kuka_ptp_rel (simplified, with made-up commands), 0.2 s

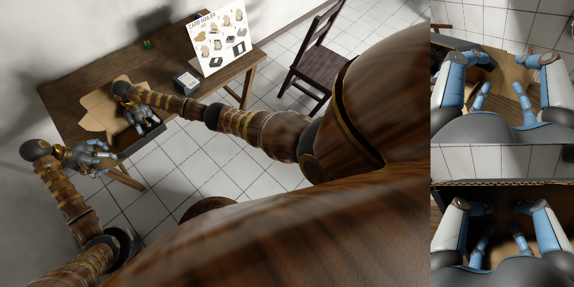R joints 0 42 -52 64 32 -93 -14, 708 62 818, -1 -2 -100, 52 85 -2, 51, tips 0 -37 177, 33 0 176, 0 33 176, -34 0 176. L joints 50 14 -39 98 30 -106 -25, 609 308 840, 8 -33 -94, -92 35 -20, 84, tips 0 51 179, 52 1 179, 0 -52 179, -52 0 179. Torso joints 460. Base. Camera 86 -27 1682, 37 -20 -91, -47 -88 0

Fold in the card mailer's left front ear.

R: PTP_REL {A1 0.04, A2 -0.03, A3 -0.01, A4 0.09, A5 -0.02, A6 -0.04, A7 0.01}
R: GRIP(55.7)
L: PTP_REL {A1 -1.22, A2 3.04, A3 -1.90, A4 -3.05, A5 2.08, A6 2.23, A7 -1.73}
